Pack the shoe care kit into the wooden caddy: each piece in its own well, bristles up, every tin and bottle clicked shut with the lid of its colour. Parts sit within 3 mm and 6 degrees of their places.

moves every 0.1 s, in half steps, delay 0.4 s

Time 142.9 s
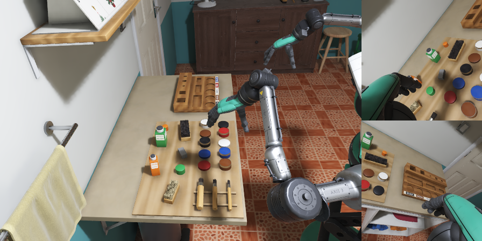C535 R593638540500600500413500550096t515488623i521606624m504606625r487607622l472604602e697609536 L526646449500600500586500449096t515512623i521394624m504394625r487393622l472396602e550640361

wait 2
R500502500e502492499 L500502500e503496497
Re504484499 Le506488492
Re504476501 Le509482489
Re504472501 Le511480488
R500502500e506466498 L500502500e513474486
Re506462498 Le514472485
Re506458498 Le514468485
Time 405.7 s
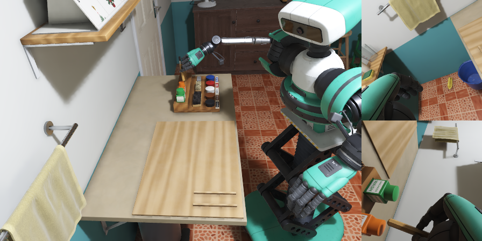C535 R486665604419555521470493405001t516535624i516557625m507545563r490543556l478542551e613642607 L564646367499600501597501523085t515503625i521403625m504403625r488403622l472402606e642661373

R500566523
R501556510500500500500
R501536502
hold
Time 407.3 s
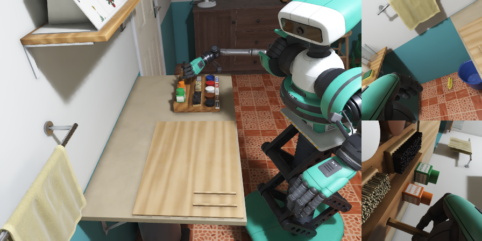C535 R486685618413545520478501402001t516535624i516557625m507545563r490543556l478542551e609653604 L564646367499600501597501523085t515503625i521403625m504403625r488403622l472402606e642661373

R500526500
R502524499
R500516500
R500510500
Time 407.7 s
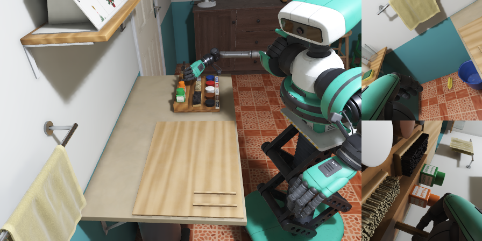C535 R486690618413545520478501402001t516535624i516557625m507545563r490543556l478542551e609655603 L564646367499600501597501523085t515503625i521403625m504403625r488403622l472402606e642661373

R500504500
hold
hold
Rt500507498i501493498
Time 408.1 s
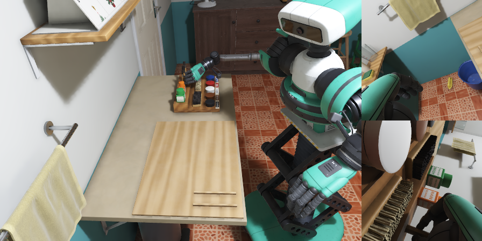C535 R486693618413545520478501402001t516535624i516557625m507545563r490543556l478542551e608657603 L564646367499600501597501523085t515503625i521403625m504403625r488403622l472402606e642661373

R500502500t501500500i500499500
Rt500499500i500501500
Rt501498500i500501500
Rt501498500i500502500
Rt501498500i500503500
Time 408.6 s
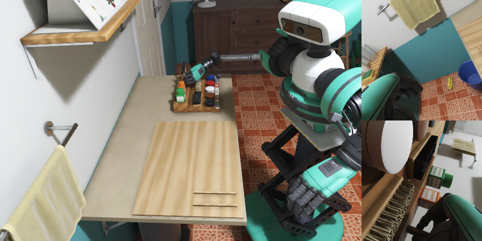C535 R486694618413545520478501402002t515535624i516558626m507545563r490543556l478542551e608657603 L564646367499600501597501523085t515503625i521403625m504403625r488403622l472402606e642661373

R502498499t500493500i499508500m500498503r500498504l500499503
R506496498t499494500m500499503r500499504
R518488497m500499508r500498507l501498506
R527480494m499501505l501499503
R530464497m500500503r500500504
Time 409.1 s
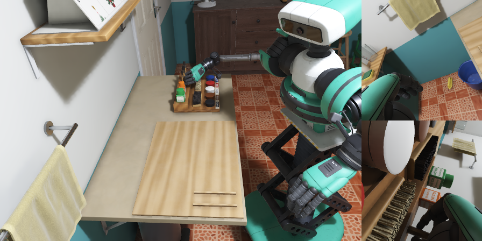C535 R486694618413546520478501402008t516531624i516562626m507545563r490543556l478541551e608657603 L563646367499600501597501523085t515503625i521403625m504403625r488403622l472402606e642661373

R529452506m500500502r500500502l500500502
R529440527m500500502r500500502
R528432546
R527428557m500500502r500500502l500500502
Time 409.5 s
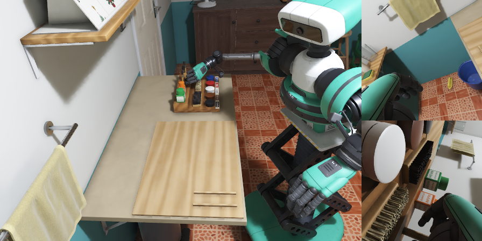C535 R491689617413546520478501402014t515526624i515567626m506544570r490541563l479539556e614655602 L564646367499600501597501523085t515503625i521403625m504403625r488403622l472402606e642661373

R526426559m500500502r500499501
R526426559
R527428557m500500502l501500501
R527432555
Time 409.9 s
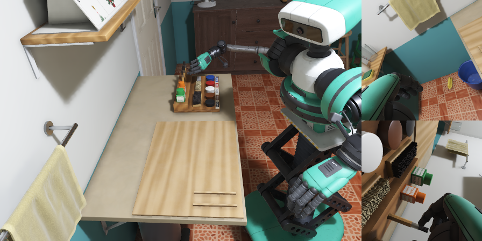C535 R498674627413546519478501402014t515526624i515567626m507544572r490541566l478539559e617651603 L564646367499600501597501523085t515503625i521403625m504403625r488403622l472402606e642661373

R524438551
R518450539
R512464528
R506480515
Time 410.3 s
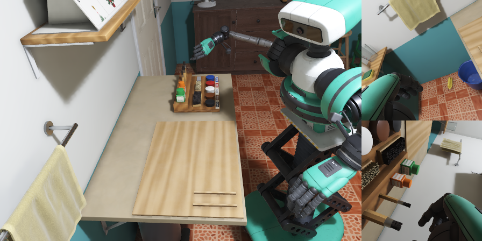C535 R503660638413546519478500402014t515526624i515567626m507544574r490540566l479539560e615646605 L564646367499600501597501523085t515503625i521403625m504403625r488403622l472402606e642661373

hold
hold
hold
hold
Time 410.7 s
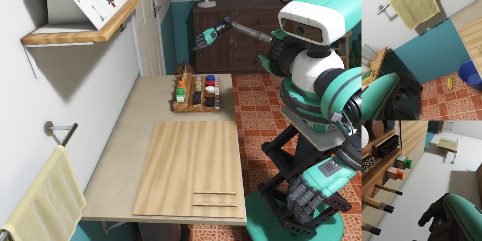C535 R506652644413546519478500402014t515526624i515567626m507544574r490540566l479539560e613643607 L564646367499600501597501523085t515503625i521403625m504403625r488403622l472402606e642661373

hold
R498500501
hold
hold
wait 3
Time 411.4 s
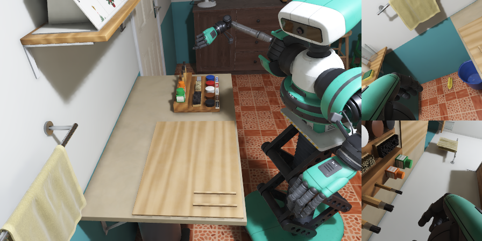C535 R506653644413546520478500402014t515526624i515567626m507544574r490540566l479539560e613643607 L564646367499600501597501523085t515503625i521403625m504403625r488403622l472402606e642661373

hold
hold
hold
hold
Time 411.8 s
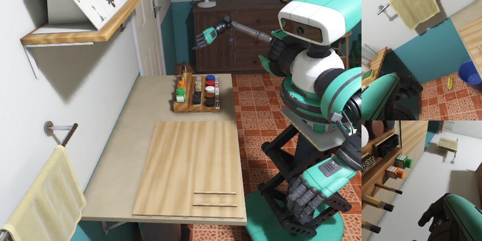C535 R506653644413546520478500402014t515526624i515567626m507544574r490540566l479539560e613643607 L564646367499600501597501523085t515503625i521403625m504403625r488403622l472402606e642661373

hold
hold
hold
hold
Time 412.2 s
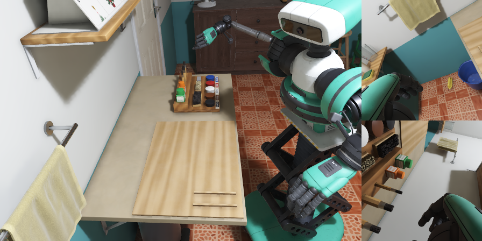C535 R506653644413546520478500402014t515526624i515567626m507544574r490540566l479539560e613643607 L564646367499600501597501523085t515503625i521403625m504403625r488403622l472402606e642661373

done
